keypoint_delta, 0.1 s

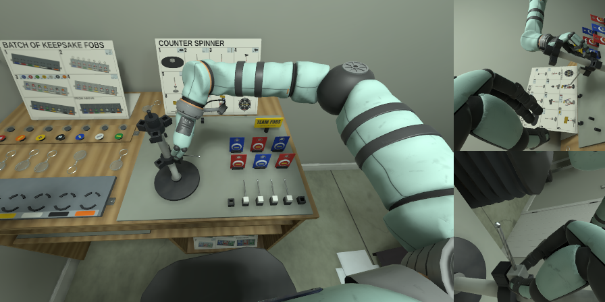R -127 384 284, -43 90 5, -11 0 -99, 4, tips 13 27 104, 13 50 105, 6 38 53. L -411 240 151, 10 80 59, -78 43 -45, 14, tips 12 -26 105, 20 -53 106, 6 -53 105. Base. Head -10 48. Camera 551, 1 79 61, 100 -2 0

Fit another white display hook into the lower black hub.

R500499516496501476505501485t500516495i503483493m500499501 L500500500t500500500i500500500m500500500 B500500500
